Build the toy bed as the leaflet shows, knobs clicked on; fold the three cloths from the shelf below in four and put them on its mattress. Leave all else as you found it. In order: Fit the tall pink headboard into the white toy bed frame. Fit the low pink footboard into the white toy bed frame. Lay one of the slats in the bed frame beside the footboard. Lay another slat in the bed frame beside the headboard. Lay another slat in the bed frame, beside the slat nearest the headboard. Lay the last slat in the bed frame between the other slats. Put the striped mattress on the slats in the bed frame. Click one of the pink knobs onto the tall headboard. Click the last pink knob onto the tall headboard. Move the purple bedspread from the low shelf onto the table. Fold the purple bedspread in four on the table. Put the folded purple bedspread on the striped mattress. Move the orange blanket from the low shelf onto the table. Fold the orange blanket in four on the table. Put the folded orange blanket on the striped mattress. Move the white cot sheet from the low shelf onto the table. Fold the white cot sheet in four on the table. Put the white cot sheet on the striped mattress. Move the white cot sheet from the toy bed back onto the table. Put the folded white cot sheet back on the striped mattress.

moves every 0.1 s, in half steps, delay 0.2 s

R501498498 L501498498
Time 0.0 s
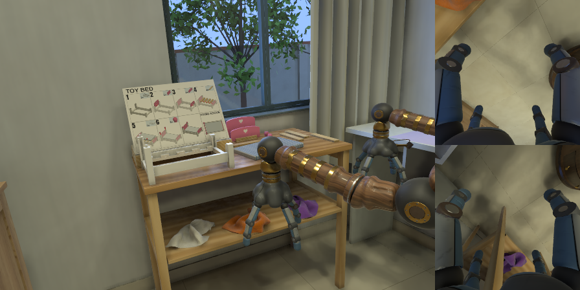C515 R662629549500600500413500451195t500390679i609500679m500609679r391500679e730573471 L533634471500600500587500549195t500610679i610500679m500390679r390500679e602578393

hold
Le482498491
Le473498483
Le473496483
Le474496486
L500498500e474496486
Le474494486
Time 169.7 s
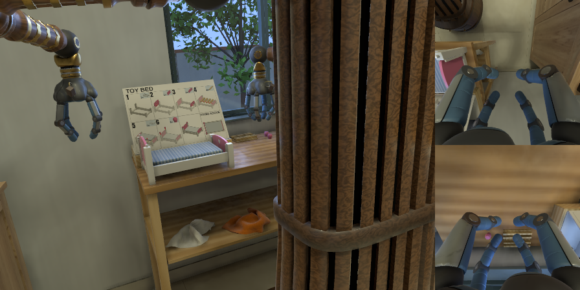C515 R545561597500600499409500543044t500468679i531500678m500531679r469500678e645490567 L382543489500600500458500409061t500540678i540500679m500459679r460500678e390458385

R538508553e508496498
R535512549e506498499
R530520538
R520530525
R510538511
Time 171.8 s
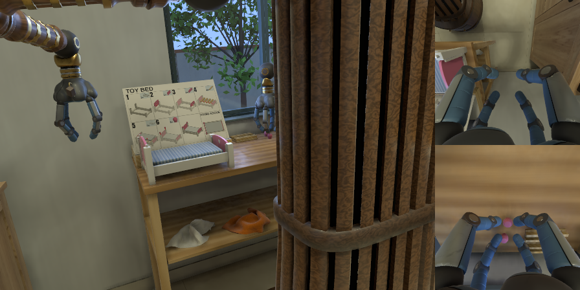C515 R557581616500600500410500543044t500468679i531500678m500531679r469500678e647495564 L382543489500600500458500409061t500540678i540500679m500459679r460500678e390458385

R503520499
R503516499
R501512498
hold
hold
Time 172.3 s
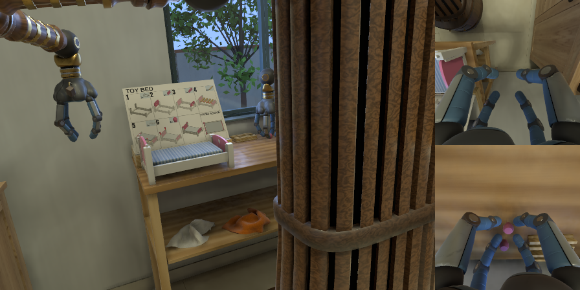C515 R558587616500600500410500543044t500468679i531500678m500531679r469500678e646499563 L382543489500600500458500409061t500540678i540500679m500459679r460500678e390458385

hold
Rt500505500i496500500m500496500r504500500
hold
Rt500505500i496500500m500495500r504500500
Rt500505500i496500500m500495500r504500500
Rt500505500i496500500m500495500r504500500
Rt500505500i495500500m500495500r504500500
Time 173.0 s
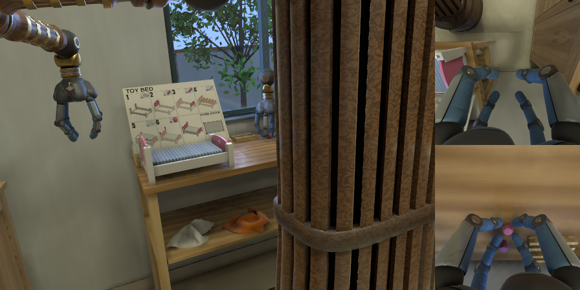C515 R558588616500600500410500543035t500473679i528500679m500528679r472500678e646499563 L382543489500600500458500409061t500540678i540500679m500459679r460500678e390458385

Rt500505500i495500500m500495500r504500500
Rt500505500i495500500m500495500r504500500
Rt500501500i495500500m500499500r505500500
R503500499t500500499i500500499r505500500
Rm500500499r502500500
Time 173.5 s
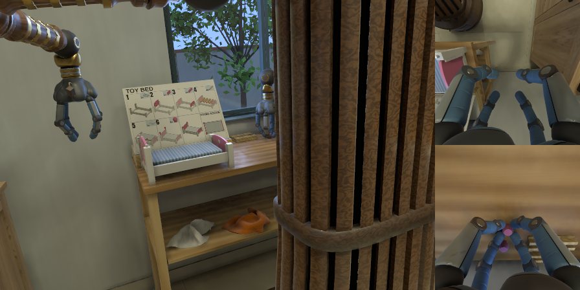C515 R558588616500600500410500543022t500480679i522500679m500522679r478500679e646499563 L382543489500600500458500409061t500540678i540500679m500459679r460500678e390458385

Rt500509496i488500494m500488494r508500495
Rt500514493i480500490m500480490r516500490
Rt500514493i479500489m500480489r517500489
Ri480500490
Rr516501491
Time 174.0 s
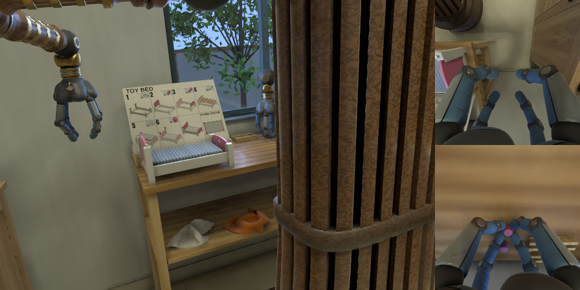C515 R558588616500600500410500543019t500481678i521500679m500520679r481500678e646499563 L382543489500600500458500409061t500540678i540500679m500459679r460500678e390458385

hold
hold
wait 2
R503494499
R503490499
R503486499
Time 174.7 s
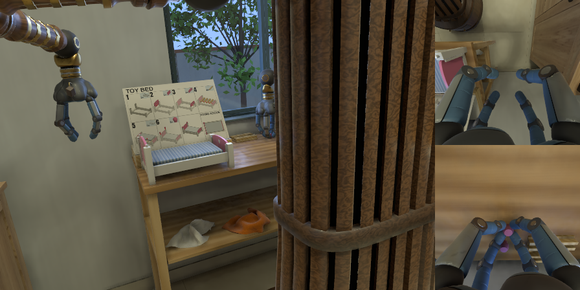C515 R558588616500600500410500543019t500482678i520500679m500520679r482500678e646499563 L382543489500600500458500409061t500540678i540500679m500459679r460500678e390458385

R501484498i480501489m502480490r516500491
R501484498
R501484498e498488506
R503486499
R503488499
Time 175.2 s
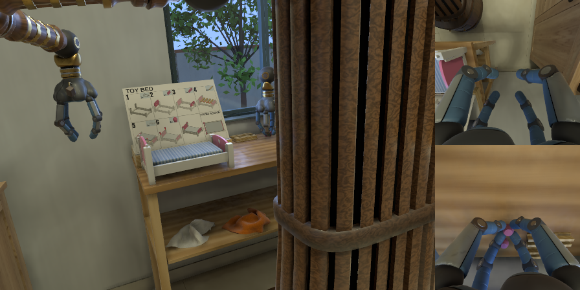C515 R558585616500600500410500543019t500482678i520500679m500520679r482500678e647498563 L382543489500600500458500409061t500540678i540500679m500459679r460500678e390458385

hold
hold
hold
R503486499
R503472499
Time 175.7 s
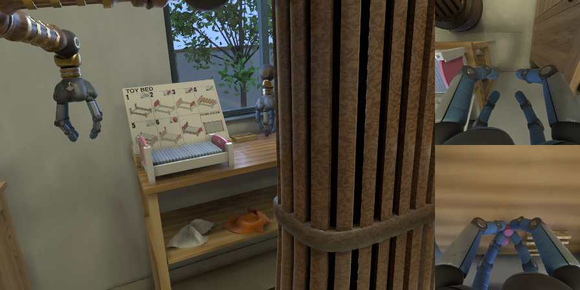C515 R558582616500600500410500543019t500482678i520500679m500520679r482500678e647496564 L382543489500600500458500409061t500540678i540500679m500459679r460500678e390458385

R503458499
R500446496
R491440487e500470512
R482440476i478501487m502479487r517500490
R468452461t500512494i479501488m502480488r516500491
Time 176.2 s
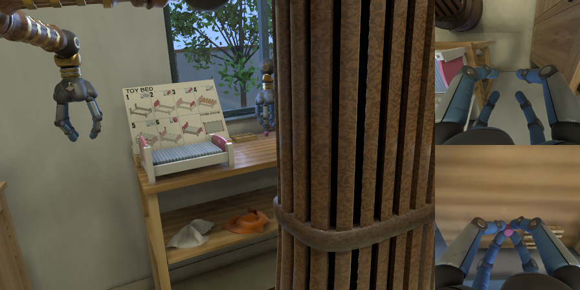C515 R558574616500600500410500543019t500482678i520500679m500520679r482500678e649493564 L382543489500600500458500409061t500540678i540500679m500459679r460500678e390458385

R458466447t500514493i477501487m502477487r518500490
R452474438t500516491i475501485m502476485r520501488e474496512
R451474435t501514492i477501486m502478487r518501489e471496512
R449474434t501516491i475501485m502476485r520501488e465498513
R449476434t501517490i472501483m502473483r523500486e463498514
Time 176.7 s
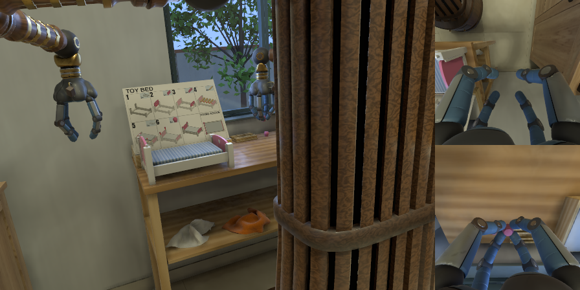C515 R549563606500600500410500543019t500482679i520500679m500520679r482500678e646489567 L382543489500600500458500409061t500540678i540500679m500459679r460500678e390458385

R448476436
R448476436
R449476434t501515492i475502485m502477486r519500489
R449476434t501516491i473502484m502475485r521500488
R450476437t501515492i476501485m502477486r519500489e446496513
